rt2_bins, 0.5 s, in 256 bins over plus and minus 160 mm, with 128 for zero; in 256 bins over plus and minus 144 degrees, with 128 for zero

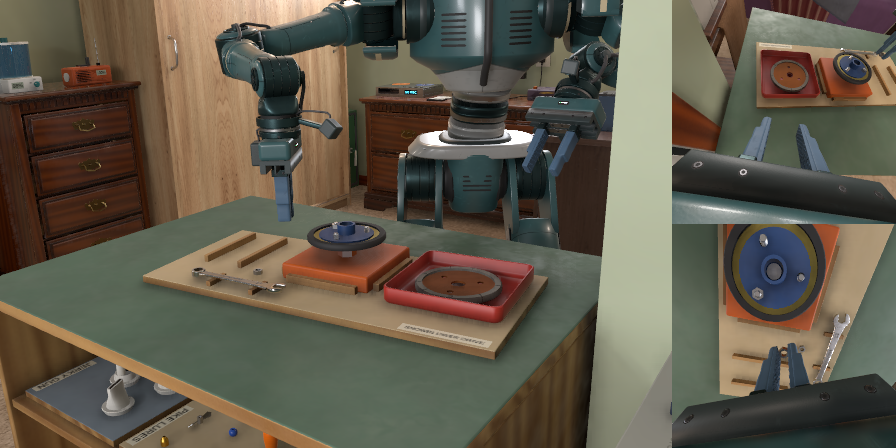R 517 -349 106, 1 1 -100, 100 -1 1, 12. L 445 57 158, 55 -45 -70, -64 -77 -1, 36. Base. Camera 1516 -156 396, -95 -11 -30, -10 99 -4

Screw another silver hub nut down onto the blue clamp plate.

0 133 208 135 128 128 131 237 128 128 128 128 128 128 172 128 128 128
